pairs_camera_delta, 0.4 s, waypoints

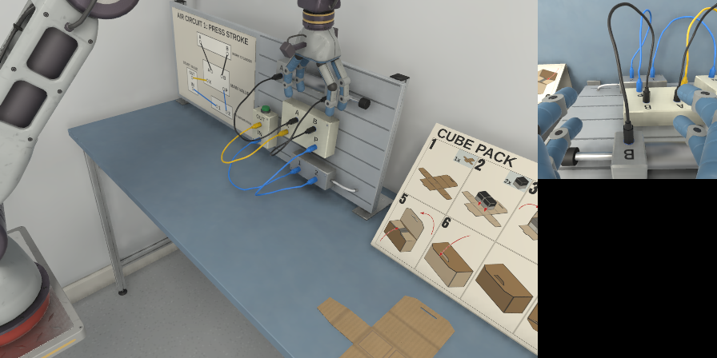R 97 -174 859, 2 79 61, -66 -45 61, 101, tips 18 -58 146, 18 59 147, -18 58 146, -18 -59 147. Base. Camera 635, 5 -82 -57

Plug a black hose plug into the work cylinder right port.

position x=-75 y=+14 z=-49 rotation rx=+7.7 ry=+5.2 rz=-7.5 thumb thumb_x=+0 thumb_y=+0 thumb_z=+0 index index_x=+0 index_y=-1 index_z=+0 middle middle_x=+0 middle_y=+0 middle_z=+0 ring ring_x=+0 ring_y=+1 ring_z=+0 | base forward=+0 left=+0 turn_left=+0.0
